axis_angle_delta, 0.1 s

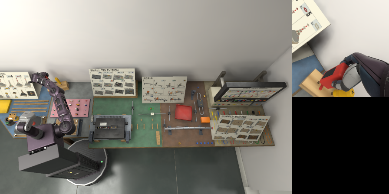R 691 12 982, 0 -6 -100, 100 -6 1, 36, tips 12 14 105, 17 62 105, 3 63 105, -11 64 102, -24 59 92. Base. Camera -472 -549 2472, 40 -16 -90, -34 -94 1

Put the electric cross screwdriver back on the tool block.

position: 0.0 0.0 -1.8; rotation: -0.46 -0.59 0.67 0.8; gripper: 2.1; thumb: 0.3 3.6 -1.3; index: -0.1 -1.8 -0.5; middle: 0.1 -1.1 -0.3; ring: 0.0 -0.5 -0.1; little: 0.0 0.0 0.0
base: 0.0 0.0 0.0
